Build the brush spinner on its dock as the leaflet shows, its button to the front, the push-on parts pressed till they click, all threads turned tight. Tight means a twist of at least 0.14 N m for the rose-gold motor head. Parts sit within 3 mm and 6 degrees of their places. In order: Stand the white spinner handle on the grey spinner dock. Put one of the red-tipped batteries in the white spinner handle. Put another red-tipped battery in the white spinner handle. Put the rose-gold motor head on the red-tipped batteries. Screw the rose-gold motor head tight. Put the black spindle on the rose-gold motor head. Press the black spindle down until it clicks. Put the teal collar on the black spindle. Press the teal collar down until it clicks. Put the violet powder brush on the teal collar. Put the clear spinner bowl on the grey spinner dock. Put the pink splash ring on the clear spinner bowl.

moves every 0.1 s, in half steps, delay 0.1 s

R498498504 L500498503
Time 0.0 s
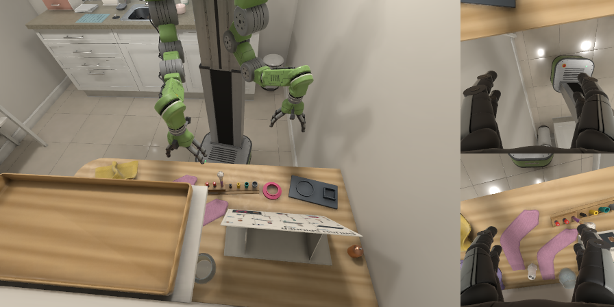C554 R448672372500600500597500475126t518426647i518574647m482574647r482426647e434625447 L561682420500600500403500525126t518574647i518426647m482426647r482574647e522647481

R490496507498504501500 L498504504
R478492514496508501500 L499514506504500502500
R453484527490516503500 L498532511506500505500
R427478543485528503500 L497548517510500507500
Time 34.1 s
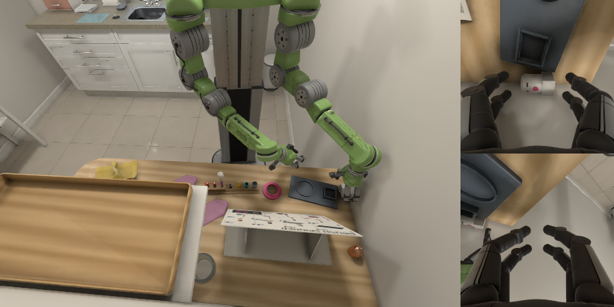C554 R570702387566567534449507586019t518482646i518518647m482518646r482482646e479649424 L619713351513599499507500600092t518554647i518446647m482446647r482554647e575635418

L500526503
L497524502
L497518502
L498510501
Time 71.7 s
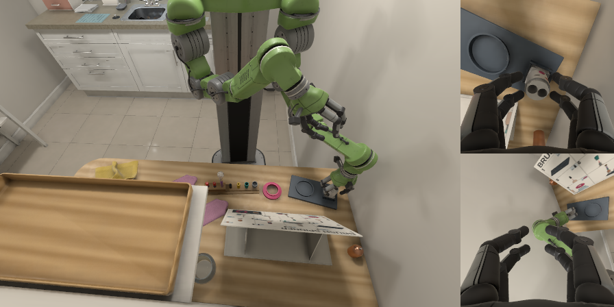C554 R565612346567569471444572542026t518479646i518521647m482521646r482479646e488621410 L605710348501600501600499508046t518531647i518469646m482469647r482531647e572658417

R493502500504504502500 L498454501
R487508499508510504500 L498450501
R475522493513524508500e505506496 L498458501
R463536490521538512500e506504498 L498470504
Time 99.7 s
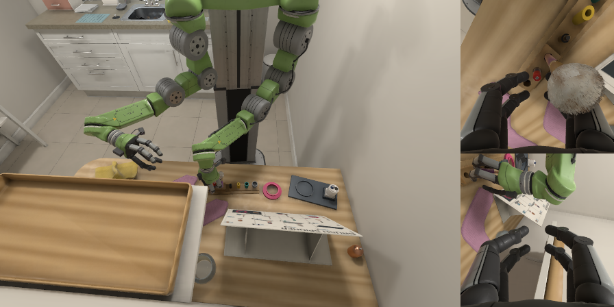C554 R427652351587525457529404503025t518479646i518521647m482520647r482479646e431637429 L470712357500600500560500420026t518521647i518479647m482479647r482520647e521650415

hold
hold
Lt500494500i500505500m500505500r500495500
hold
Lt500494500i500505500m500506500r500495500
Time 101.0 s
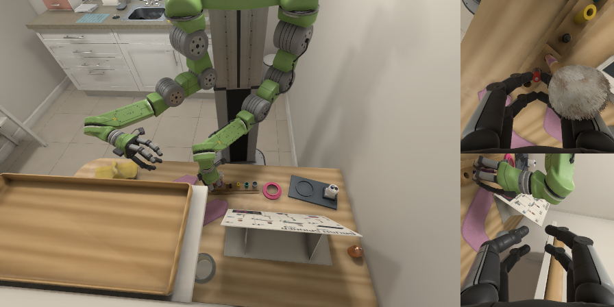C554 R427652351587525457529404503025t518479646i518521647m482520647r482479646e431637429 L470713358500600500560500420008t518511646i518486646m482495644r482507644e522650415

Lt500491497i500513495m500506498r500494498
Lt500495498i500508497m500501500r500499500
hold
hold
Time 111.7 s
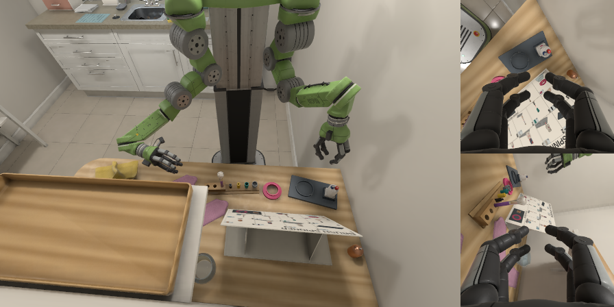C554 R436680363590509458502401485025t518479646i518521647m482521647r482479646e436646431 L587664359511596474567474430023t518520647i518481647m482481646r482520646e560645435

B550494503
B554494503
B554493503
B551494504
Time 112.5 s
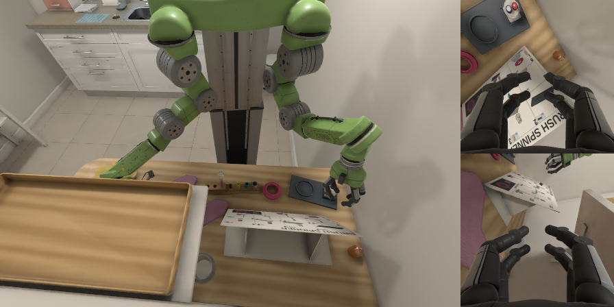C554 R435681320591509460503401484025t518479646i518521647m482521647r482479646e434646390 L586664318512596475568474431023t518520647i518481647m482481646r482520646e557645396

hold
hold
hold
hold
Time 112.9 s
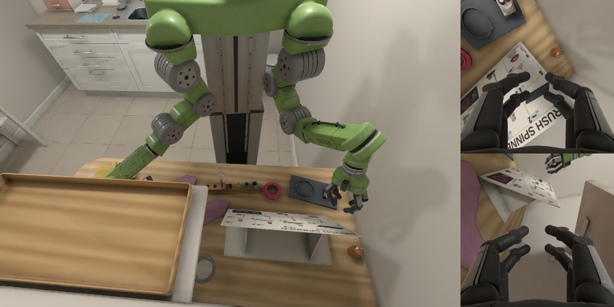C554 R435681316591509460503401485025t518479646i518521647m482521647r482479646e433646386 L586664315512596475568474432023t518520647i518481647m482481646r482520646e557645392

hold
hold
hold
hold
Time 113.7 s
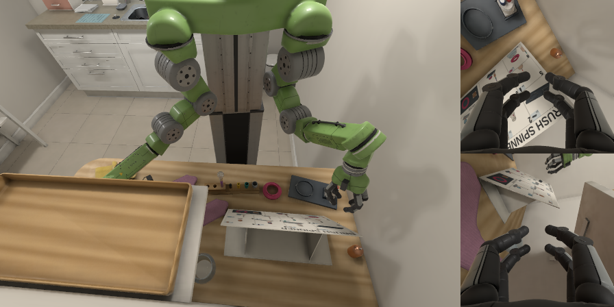C554 R435681317591509460503401485025t518479646i518521647m482521647r482479646e433646386 L586664314512596476570475433024t518520647i518480647m482480646r482520646e557645391

L528466426508448514500
L533456412507432517500
L530454409507422517500m500497500
L528460416503416515500
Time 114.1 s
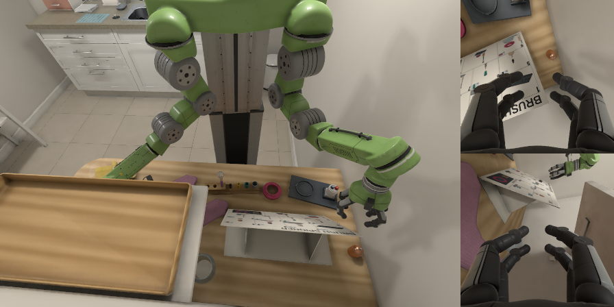C554 R435681316591509460503401484025t518479646i518521647m482521647r482479646e433647386 L591658300509599485591486460049t518533647i518468647m482468646r482532646e563632374

L523474422501412512500
L518500430500412507500
L516522437501412502500e514480433
L516548444500412497500e508502440
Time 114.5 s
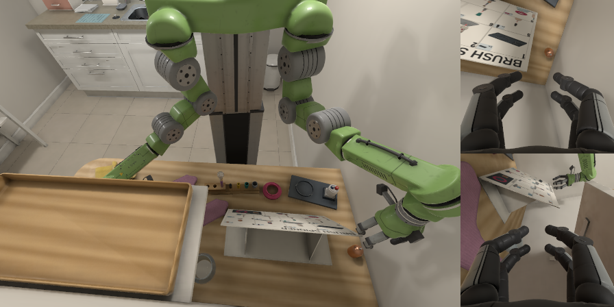C554 R435681316591509460503401485025t518479646i518521647m482521647r482479646e433647386 L596653283506600494598495521050t518533647i518467647m482467647r482533646e569617356

L518568453503412493500e506510446
L520588463503412490500
L521602475502414489500
L525612497501416487500
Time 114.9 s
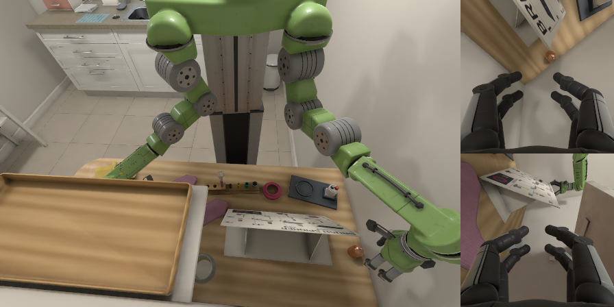C554 R435681316591509460503401484025t518479646i518521647m482521647r482479646e434647386 L600666273511599503566490575050t518533647i518467647m482467647r482533646e571617344

L530616518499422488500
L534612544495432494500
L537604562493444497500
L535582566492460499500
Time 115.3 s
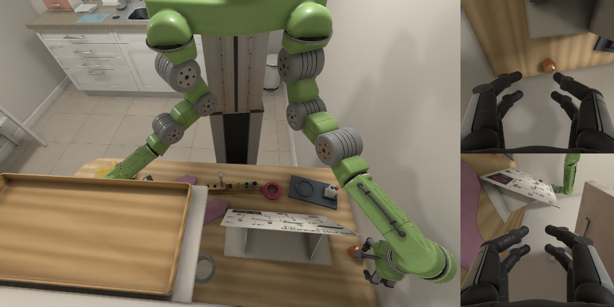C554 R435681316591509460503401484025t518479646i518521647m482521647r482479646e434647386 L606689275513598511515487598050t518533647i518467647m482467647r482533646e573623342

L528560556491476501500
L516538535494488502500
L506524518
hold
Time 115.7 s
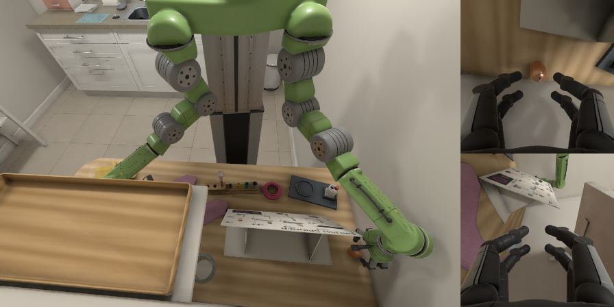C554 R435681317591509460503401485025t518479646i518521647m482521647r482479646e434647386 L611703286510599509495492600050t518533647i518467647m482467647r482533646e575634352

L500502503500500500500
hold
hold
hold
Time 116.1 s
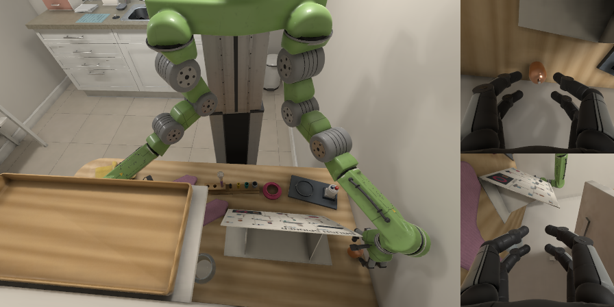C554 R435681316591509460503401484025t518479646i518521647m482521647r482479646e434647386 L611705287510599509494492599050t518533647i518467647m482467647r482533646e575634352

Re498490497 L500504503
L501512502
L502522503
L504530505
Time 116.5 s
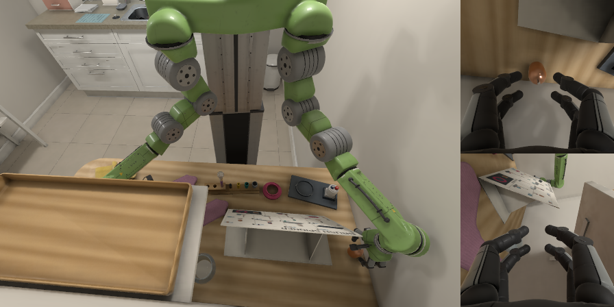C554 R435681316591509460503401485025t518479646i518521647m482521647r482479646e433646386 L612706287510599509494492599050t518533647i518467647m482467647r482533646e575634352

L504536505
L505538506
L503538508
L504534505
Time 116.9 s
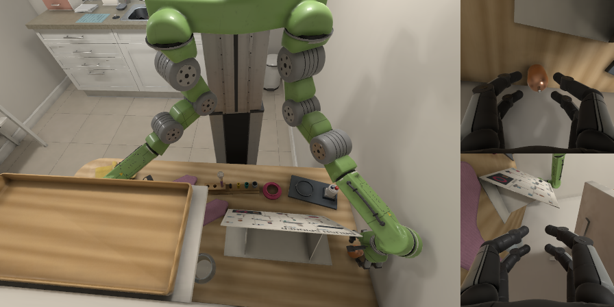C554 R435681316591509460503401485025t518479646i518521647m482521647r482479646e433646386 L612713288510599509494492599050t518533647i518467647m482467647r482533646e576637352

L502524503
L502514503
L501506502
L500502503
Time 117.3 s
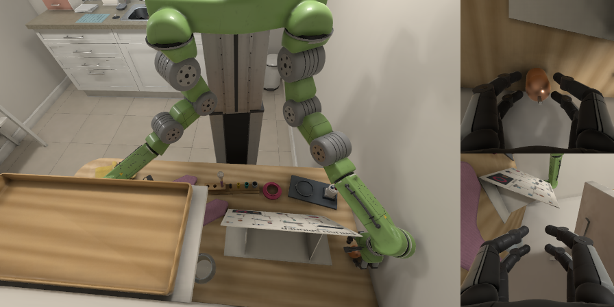C554 R435681316591509460503401485025t518479646i518521647m482521647r482479646e433646386 L613719288510599509494492599050t518533647i518467647m482467647r482533646e576639352

hold
hold
Lt500497500i500503500m500503500r500498500
Lt500491500i500509500m500508500r500492500
Lt500488500i500512500m500512500r500488500
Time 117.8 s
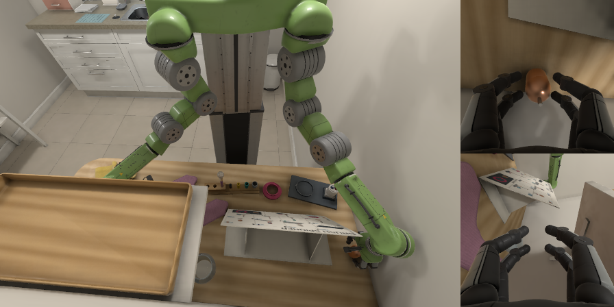C554 R435681316591509460503401485025t518479646i518521647m482521647r482479646e433646386 L613720288510599509494492600047t518532647i518468647m482468647r482532646e576639352

Lt500488500i500512500m500512500r500488500
Lt500497499i500504499m500504499r500497499
Lt500493498i500511497m500511497r500490497
Lt500488495i500518493m500517493r500483494
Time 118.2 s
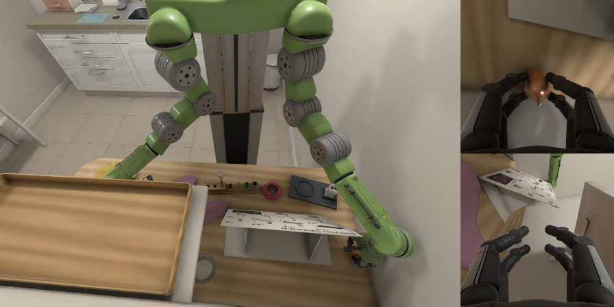C554 R435681316591509460503401485025t518479646i518521647m482521647r482479646e433646386 L613720288510599509494492600026t518521646i518479647m482479646r482522646e576639352

Lt500485495i500520492m500519493r500480493
Lt500487495
Lt500490496i500514494m500513495r500486495
hold
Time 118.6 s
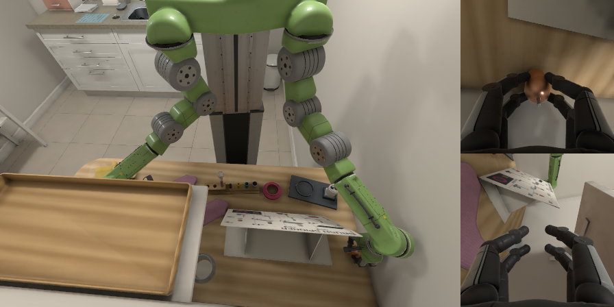C554 R435681316591509460503401485025t518479646i518521647m482521647r482479646e433646386 L613720288510599509494492599021t519518646i518481646m482482645r482519645e576639352

hold
L500492503
L498486501
L496474498
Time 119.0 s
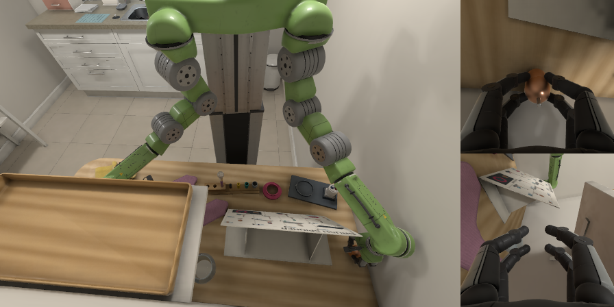C554 R435681316591509460503401485025t518479646i518521647m482521647r482479646e433646386 L613719288510599509494492600021t519518646i518481645m482482645r482519645e576639352

L490460490
L481442477503502500500
L473428463504504502500t500489496i500517494m500516494r500484494
L472412454502506503500t500487495i500520492m500518493r500482493
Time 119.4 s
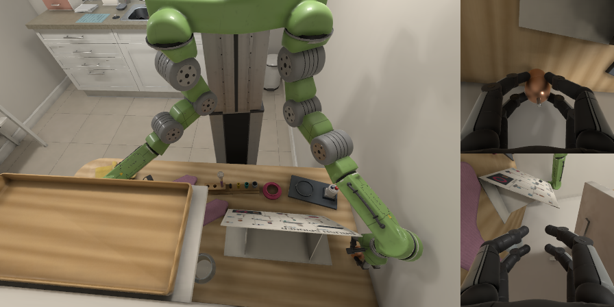C554 R435681316591509460503401485025t518479646i518521647m482521647r482479646e433646386 L610710284510599510495491599021t519518646i518481645m482482645r482519645e575635350

L476398453500506503500t499486494i500522491m500520492r500480492
L484386467496506501500
L493382490490508497500
L500382520485514493500
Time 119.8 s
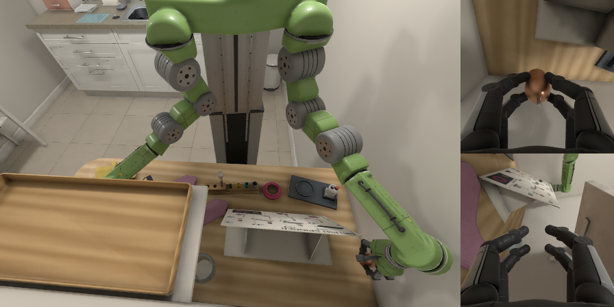C554 R435681316591509460503401484025t518479646i518521647m482521647r482479646e433646386 L606688276510599507500493600021t519518645i518481645m482482645r482518645e574623344

L500386544483520490500
L497398564482522486500
L494412574482524481500
L489428577479524481500
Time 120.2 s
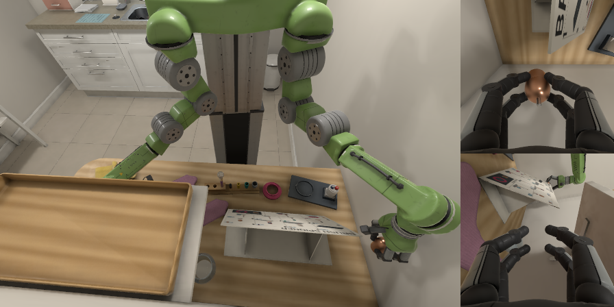C554 R435681317591509460503401485025t518479646i518521647m482521647r482479646e433646386 L606666285519598492514505599021t519518645i518481645m482482645r482518645e569621358

L484438576477522482500
L480452568478520484500
L482462560479516485500
L487474547485512489500
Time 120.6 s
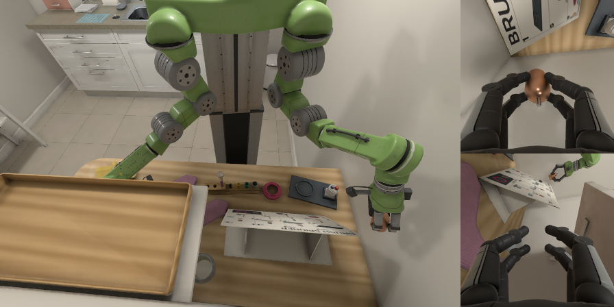C554 R435681317591509460503401485025t518479646i518521647m482521647r482479646e433646386 L602653298529591472531519593021t519518645i518481645m482482645r482518645e562632377

L491484531491508494500
L496492518496504498500
hold
L501500502
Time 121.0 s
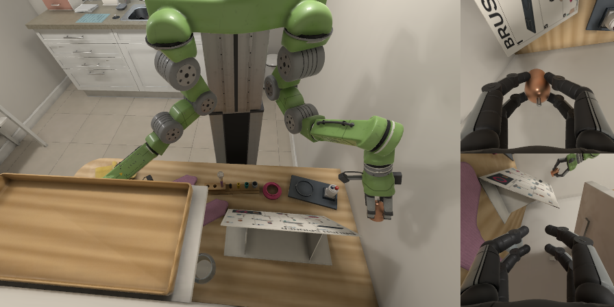C554 R435681316591509460503401485025t518479646i518521647m482521647r482479646e433646386 L601650304531588464536524590021t519518645i518481645m482482645r482518645e560638386

hold
B500499501
B496494506
B488483516
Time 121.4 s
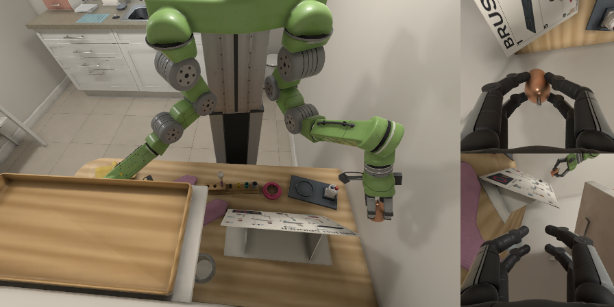C554 R435681316591509460503401485025t518479646i518521647m482521647r482479646e433646386 L601650304531588465536523590021t519518645i518481645m482482645r482518645e560638386

B480470528
B474459537
B470452544
B467448547
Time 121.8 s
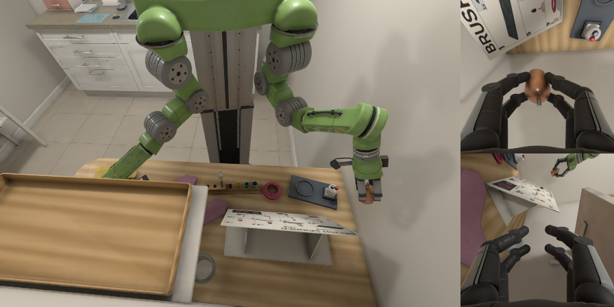C554 R431681319594509468504401485025t518479646i518521647m482521647r482479646e425646387 L598650321534588468528524593021t519518645i518481645m482482645r482518645e551638397

B467448548
B470451544
B475459538
B480469529
